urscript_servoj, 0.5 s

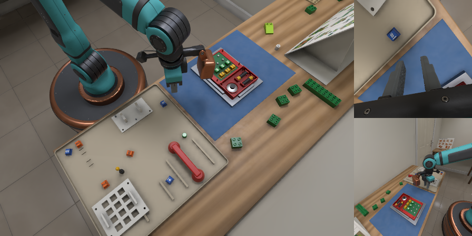R joints -3 -5 114 0 70 -41, 591 26 73, 0 1 -100, -69 72 0, 27. Camera 846 -274 646, -27 33 -91, 81 59 -3
servoj([-0.0463, -0.0838, 1.9898, 0.0057, 1.2299, -0.7217])
rq_move(193)

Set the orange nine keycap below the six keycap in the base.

servoj([0.2802, -0.1694, 2.0720, -0.0012, 1.2414, -0.5342])
